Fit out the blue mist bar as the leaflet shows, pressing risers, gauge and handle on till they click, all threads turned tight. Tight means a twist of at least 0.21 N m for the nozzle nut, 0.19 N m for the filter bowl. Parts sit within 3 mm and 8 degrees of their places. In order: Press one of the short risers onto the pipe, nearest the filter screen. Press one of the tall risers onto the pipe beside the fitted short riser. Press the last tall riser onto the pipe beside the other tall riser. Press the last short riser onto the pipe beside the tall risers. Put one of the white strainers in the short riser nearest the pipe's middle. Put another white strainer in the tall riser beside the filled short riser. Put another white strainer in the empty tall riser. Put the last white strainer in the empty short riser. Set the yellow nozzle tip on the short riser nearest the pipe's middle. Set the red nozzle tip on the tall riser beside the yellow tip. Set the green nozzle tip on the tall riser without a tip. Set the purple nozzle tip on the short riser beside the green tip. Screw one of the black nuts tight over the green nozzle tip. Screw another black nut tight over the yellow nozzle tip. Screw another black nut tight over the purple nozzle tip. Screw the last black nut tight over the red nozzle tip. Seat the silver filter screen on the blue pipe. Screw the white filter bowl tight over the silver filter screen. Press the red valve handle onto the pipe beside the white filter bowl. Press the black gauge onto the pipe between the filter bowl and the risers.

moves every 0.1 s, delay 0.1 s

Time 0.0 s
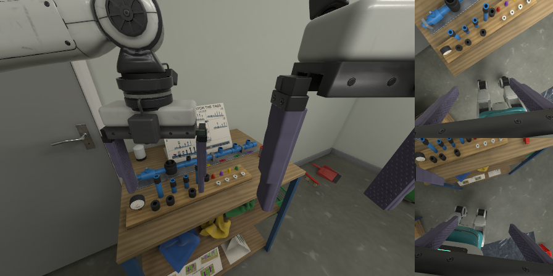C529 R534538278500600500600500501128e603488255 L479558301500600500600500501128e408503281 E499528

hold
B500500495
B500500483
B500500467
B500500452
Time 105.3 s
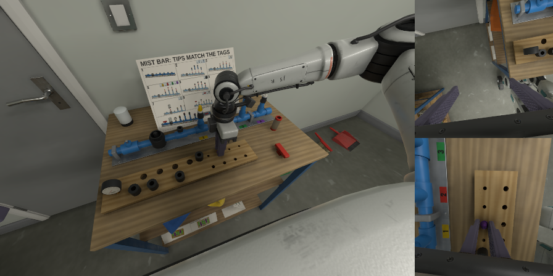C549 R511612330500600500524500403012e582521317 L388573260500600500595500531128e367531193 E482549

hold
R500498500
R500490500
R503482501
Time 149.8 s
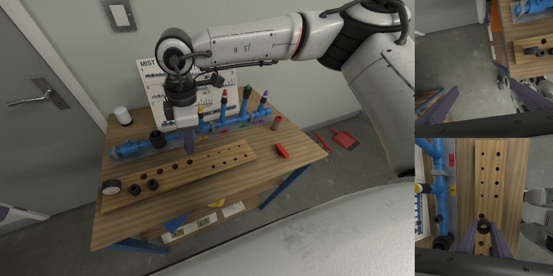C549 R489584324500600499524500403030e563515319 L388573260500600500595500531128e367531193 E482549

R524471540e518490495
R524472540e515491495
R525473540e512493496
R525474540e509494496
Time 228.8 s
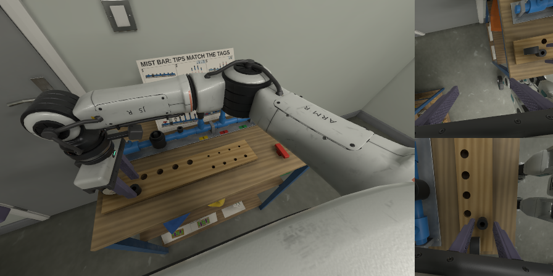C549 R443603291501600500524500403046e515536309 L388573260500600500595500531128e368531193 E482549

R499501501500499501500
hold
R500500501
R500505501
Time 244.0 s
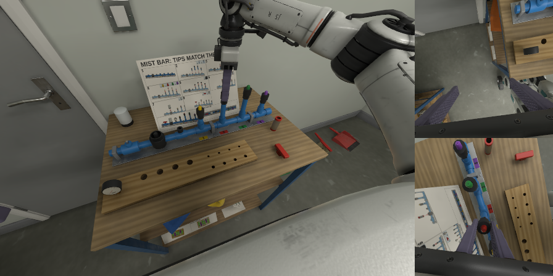C549 R516575367500600501462501407030e573523320 L388573260500600500595500531128e368532192 E482549

R500500500500552500500
R500500500500552500500
R500500500500551500500
R500500500500551500500
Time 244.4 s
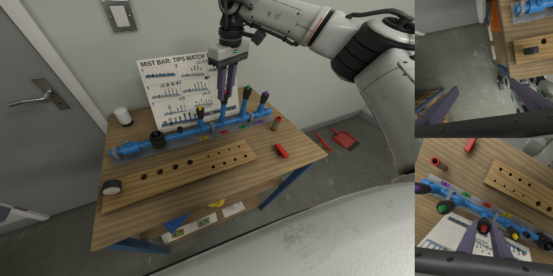C549 R516575367501600500412501453030e572522320 L388573260500600500595500531128e367532192 E482549

R500500500500551500500e500495499
R500500500500552500500
R500500500500552500500
R500500501500551500500
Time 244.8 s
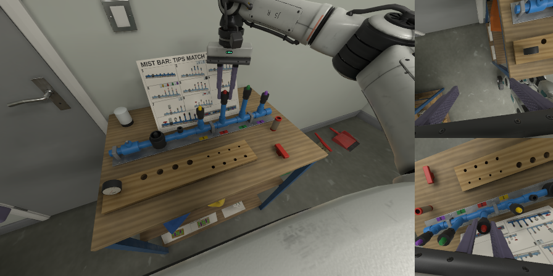C549 R516575367501600500405501531030e572521320 L388574260500600500595500531128e368532192 E482549

R500500501500551500500
R500500500501552500500
R500500500501552500500
R500500501500551500500
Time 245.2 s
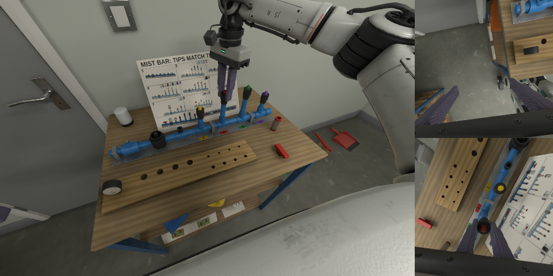C549 R516575367500600499464501593030e572521320 L388574260500600500595500531128e367532192 E482549

R500500501500551500500
R500500500501551500500
R500500500501548500511
R500500501500530500500
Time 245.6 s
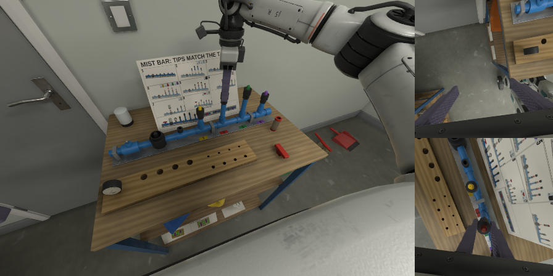C549 R516575367500600499530501595030e572520319 L388574260500600500595500531128e367532192 E482549

hold
hold
hold
hold
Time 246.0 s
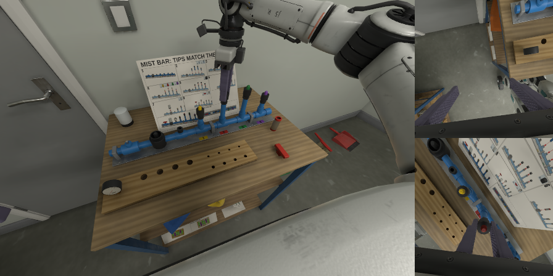C549 R516575367500600499538501592032e572520319 L388574260500600500595500531128e368532192 E482549

hold
hold
R500500499500499500500
R500500499500489500500
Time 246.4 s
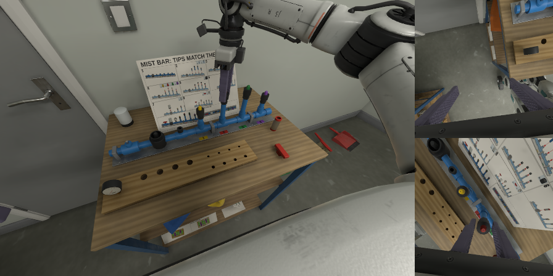C549 R516575367500600499535501594041e572520319 L388574260500600500595500531128e368532192 E482549

R500500500500477500500
R500500500500464500500
R500500500500454500500e499498500
R500500500500450500500
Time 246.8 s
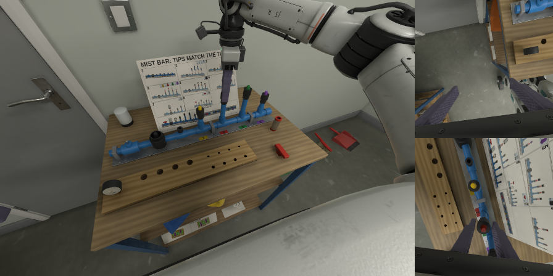C549 R516575367500600499477501597041e572520319 L388573260500600500595500531128e367532192 E482549

R500500500500449500500
R500501500500448500500
R500500500500448500500
R500500500500449500500
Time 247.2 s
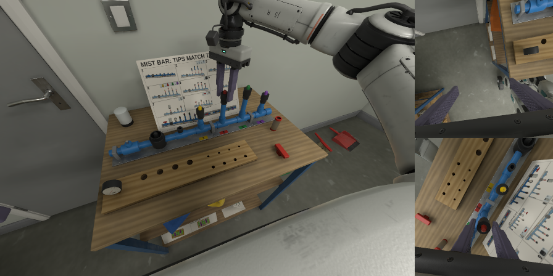C549 R516575367501600499414501551041e572521320 L388573260500600500595500531128e367532192 E482549

R500500500500449500500
R500500500500449501500
R500500500500449501500
R500500500500449500500
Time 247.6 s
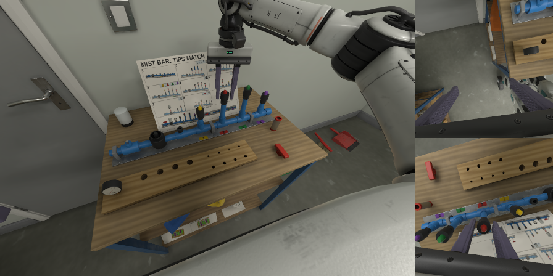C549 R516575367500600500401500484041e572522320 L388573260500600500595500531128e367532192 E482549

R500500500500449500500
R500500500500448500500
R500500500500448500500
R500500500500449500500
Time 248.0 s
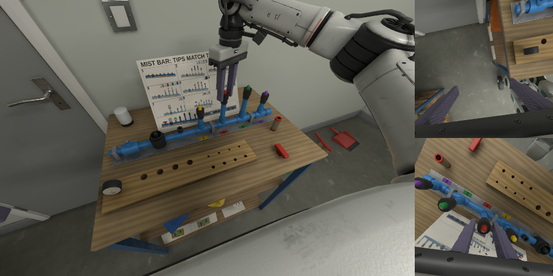C549 R516575367500600500442500418041e572523320 L388573260500600500595500531128e367532192 E482549

R500500500500449500500
R500500500500449501500
R500500500500449500500
R500500500500449500500e499497500
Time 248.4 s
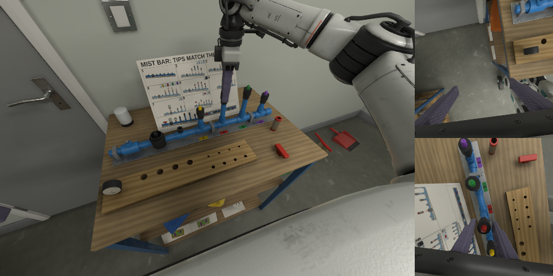C549 R516575367500600500517500402041e573524320 L388573260500600500595500531128e367532192 E482549

R499500500500449500500
R500500500500449500500
R500500500500448500500
R500500500500448500500
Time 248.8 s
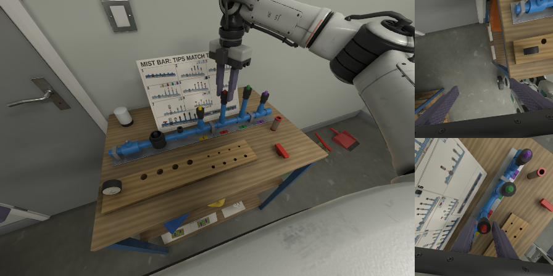C549 R516575367500600500588500452041e573524320 L388573260500600500595500531128e367531192 E482549

R500500500500449500500
R500500500500449500500
R501500500500449500500
R500500500500449500500
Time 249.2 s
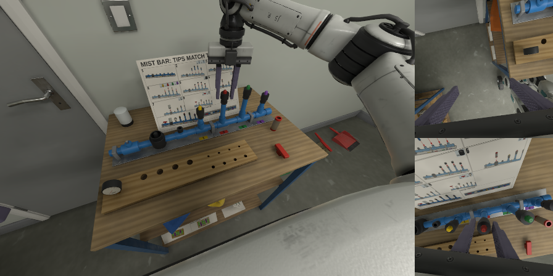C549 R516575367499600500596501529041e573524320 L388573260500600500595500531128e367532192 E482549

R500500500500452499500
R500500500500471499500
R500500500500490500500
hold
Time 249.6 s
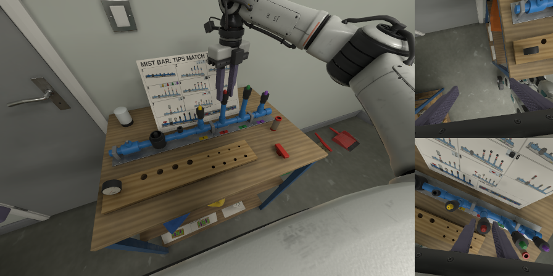C549 R516575367500600500579500561041e572525320 L388573260500600500595500531128e368532192 E482549

R500500500500500500460
R500500500500501500500
hold
hold
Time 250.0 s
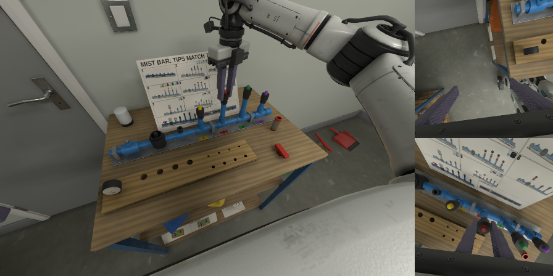C549 R516575367500600500579500561031e572525320 L388573260500600500595500531128e368532192 E482549

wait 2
R500500500500511500500
R500500500500524500500
R500500500500536500500
R500500500500546500500
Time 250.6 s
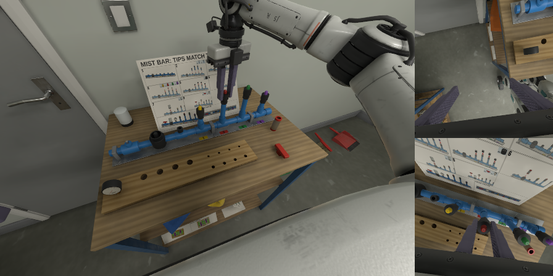C549 R516575367500600500592500539031e572525320 L388573260500600500595500531128e368532192 E482549

R500500500500551500500
R500500500500551500500e501496499
R500500500500551500500
R500500500500551500500
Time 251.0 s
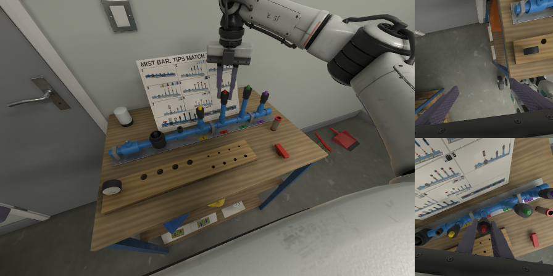C549 R516575367500600500589500455031e572524320 L388573260500600500595500531128e367531192 E482549

R500500500500551500500
R500500500500552500500
R500500500500552500500
R500500500500551500500
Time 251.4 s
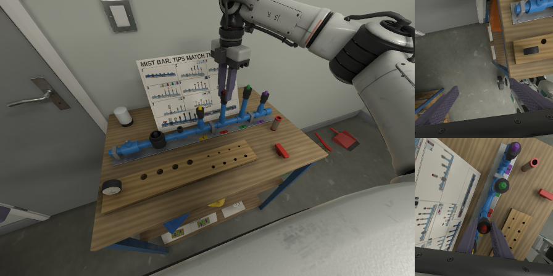C549 R516575367500600500539500408031e572523320 L388573260500600500595500531128e367531192 E482549

R500500500500551500500
R500500500500551500500
R500500500500551500500
R500500500500551500500
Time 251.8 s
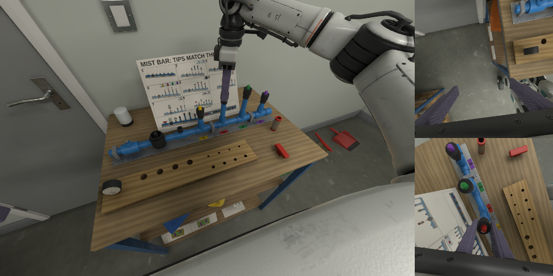C549 R516575367500600500462500407031e573523320 L388573260500600500595500531128e367531192 E482549

R500500500500552500500e501496499
R500500500500552499500
R500500500500551499500
R500500500500551500500
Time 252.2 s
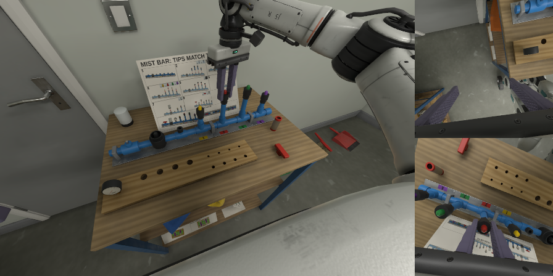C549 R516576367500600500407500462031e572522320 L388573260500600500595500531128e367532192 E482549

R500500500500551500500
R500500500500551500500
R500500500500551500500
R500500500500552500500
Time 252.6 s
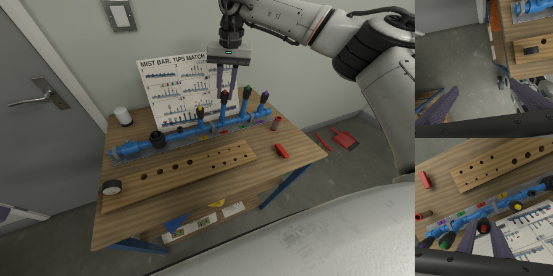C549 R516576367500600500408500539031e573522320 L388573260500600500595500531128e368531192 E482549

R500500500500552500500
R500500500500551500500e500495499
R500500500500551500500
R500500500500551500500
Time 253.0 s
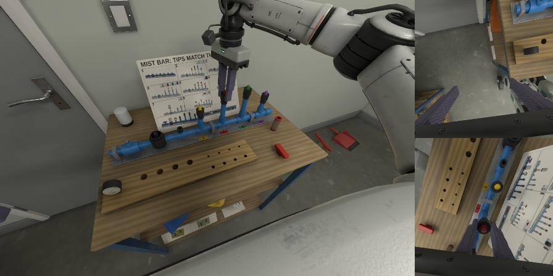C549 R516576367500600500463500593031e573520319 L388573260500600500595500531128e367532192 E482549

R500500500500551500500
R500500500500548500510
R500500500500530500500
hold
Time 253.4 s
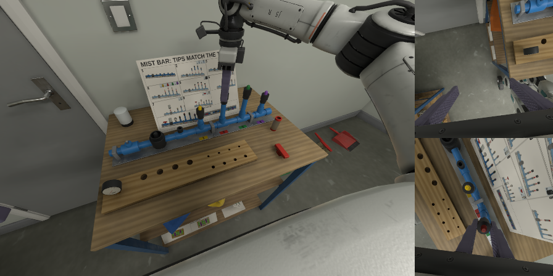C549 R516576367500600500537500593031e573520319 L388573260500600500595500531128e368532192 E482549

hold
R500500500500498500500
R500500500500489500500
R500501500500478500500
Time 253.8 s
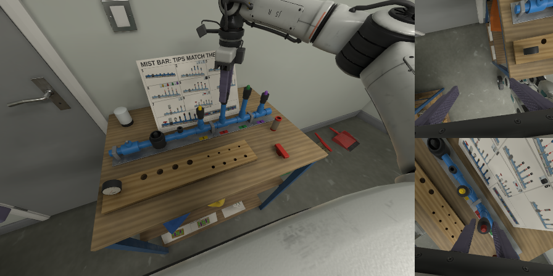C549 R516576367500600500531500595041e573520319 L388573260500600500595500531128e368532192 E482549

R501501500500464500500
R501500500500454500500
R500499500500450500500
R500500500500449500500
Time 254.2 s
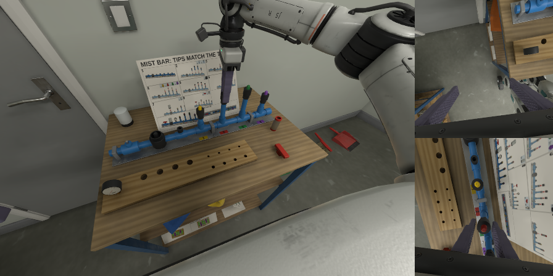C549 R516576367500600500467500594041e573521320 L388573260500600500595500531128e367532192 E482549

R500500500500449500500
R500500501500449500500
R499500501500449500500
R499500500500449500500
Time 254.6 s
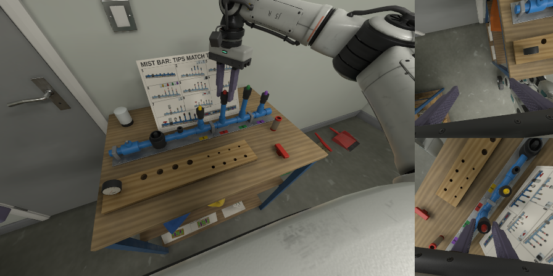C549 R516576367500600500414500551041e572522320 L388573260500600500595500531128e367532192 E482549

R500500499500449500500e500498500
R501500500500449500500
R500500500500450500500
R500501500500450500500
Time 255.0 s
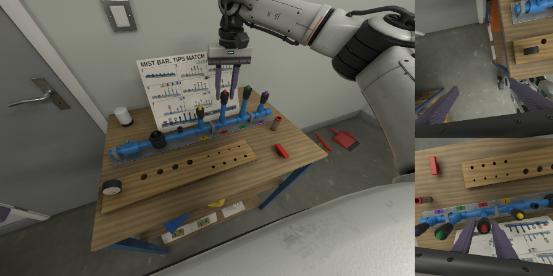C549 R516576367500600500406500466041e572522320 L388573260500600500595500531128e367532192 E482549

R500500500500449500500
R500499500500449500500
R500500500500449500500
R500501500500449500500
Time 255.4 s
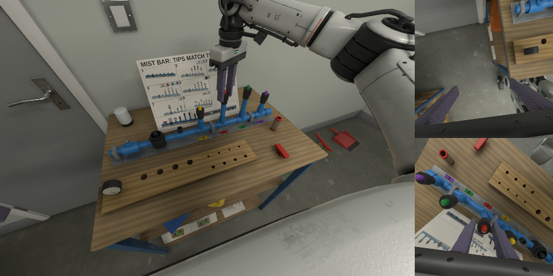C549 R516576367500600500458500409041e572523320 L388573260500600500595500531128e367532192 E482549

R500500500500449500500
R500500500500449500500
R500500500500450500500
R500500500499450500500
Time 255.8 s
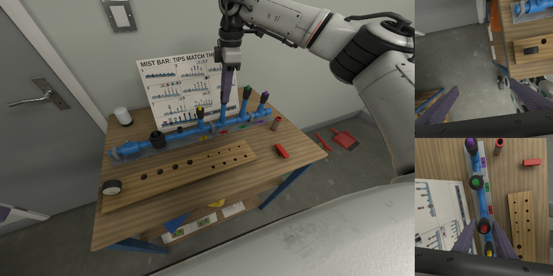C549 R516576367500600501525501403041e573524320 L388573260500600500595500531128e368532192 E482549

R500500500499449500500
R500500500500449500500
R500500500500449500500
R500500500500449500500
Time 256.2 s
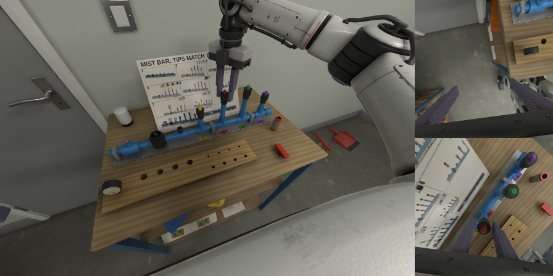C549 R516576367500600500586500449041e572525320 L388573260500600500595500531128e368532192 E482549

R500500500500449500500e501498499
R500500500500453500500
R500500500500471500500
hold
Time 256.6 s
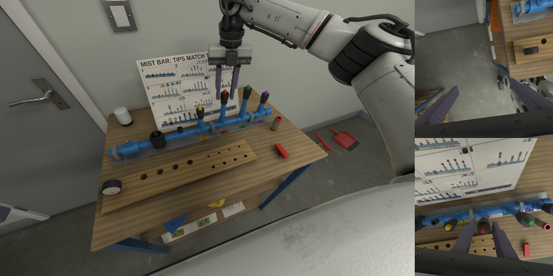C549 R516576367500600500598500521041e572524320 L388573260500600500595500531128e367532192 E482549

R500500500500499500500
R500500500500500500460
hold
hold
hold
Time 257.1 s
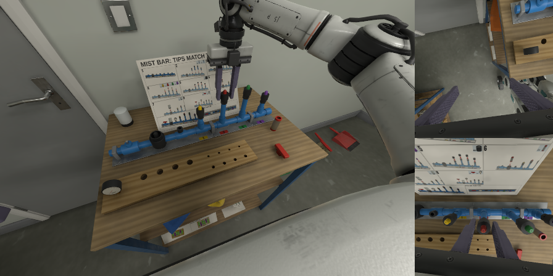C549 R516576367500600500598500522031e572524320 L388573260500600500595500531128e367531192 E482549

hold
hold
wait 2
R500500500500511500500
R500500500500523500500
